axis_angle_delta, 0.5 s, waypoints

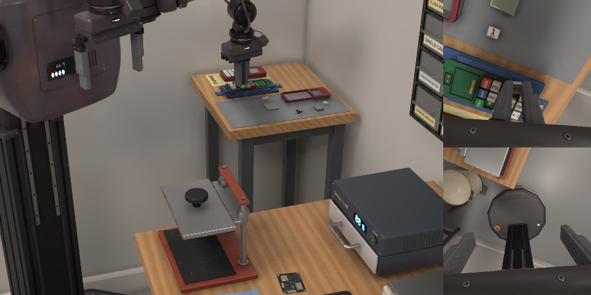R 306 -29 357, 0 0 -100, 0 -100 0, 110. L 5 639 47, 0 0 -100, -19 -98 0, 11. Base. Camera 1346 -782 880, -62 62 -47, 71 70 -1

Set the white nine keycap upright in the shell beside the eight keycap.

right position: 0.0 0.0 0.0; rotation: 0.50 -0.87 -0.04 0.1
left position: -1.6 0.5 -0.1; rotation: -0.01 0.01 -1.00 16.9; gripper: 0.8
base: 0.0 0.0 0.0
